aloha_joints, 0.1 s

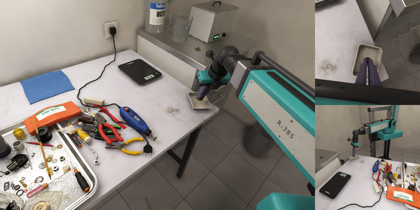R joints 76 87 39 0 -69 0, 210 -624 51, 8 -31 -95, -97 -25 0, 6. Torso joints 559. Camera 427 55 588, -2 -73 -68, -99 -6 9
[1.319, 1.527, 0.039, 0.000, -1.202, 0.000, 0.04, 0.559]

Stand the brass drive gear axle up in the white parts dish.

[1.318, 1.498, 0.039, -0.004, -1.172, 0.010, 0.00, 0.559]
